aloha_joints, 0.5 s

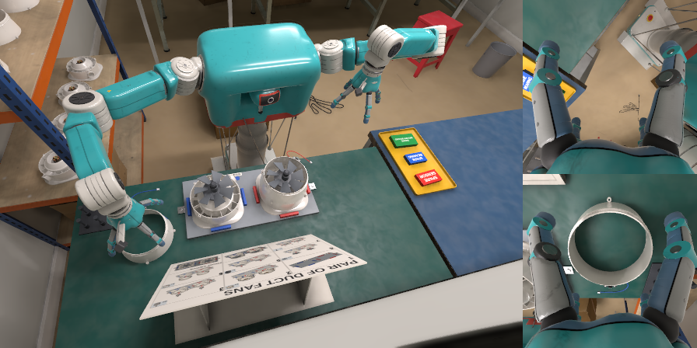R joints 83 80 -63 78 -82 98 -24, 522 -471 79, 0 1 -100, -74 -67 0, 126, tips 0 -85 116, 85 0 116, 0 85 115, -85 0 116. L joints 104 86 -53 132 -52 102 -18, 303 266 180, 1 -1 -100, -6 -100 1, 126, tips 0 82 118, 82 0 118, 0 -83 118, -83 0 117. Torso joints 266. Base. Camera 846 -262 764, -50 20 -84, 28 96 6
[1.808, 1.505, -0.931, 2.295, -0.913, 1.773, -0.311, 1.00, 0.000, 0.082, 0.118, 0.082, 0.000, 0.118, 0.000, -0.083, 0.118, -0.083, 0.000, 0.117, 1.454, 1.396, -1.094, 1.362, -1.438, 1.718, -0.420, 1.00, 0.000, -0.085, 0.116, 0.085, 0.000, 0.116, 0.000, 0.085, 0.115, -0.085, 0.000, 0.116, 0.266, 0.000, 0.000, 0.000]

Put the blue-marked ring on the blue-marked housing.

[1.808, 1.504, -0.932, 2.295, -0.913, 1.773, -0.311, 0.89, 0.000, 0.067, 0.123, 0.056, 0.000, 0.123, 0.000, -0.058, 0.123, -0.060, 0.000, 0.123, 1.372, 1.397, -1.105, 1.405, -1.459, 1.620, -0.413, 1.00, 0.000, -0.086, 0.116, 0.086, 0.000, 0.115, 0.000, 0.085, 0.115, -0.085, 0.000, 0.115, 0.266, 0.000, 0.000, 0.000]
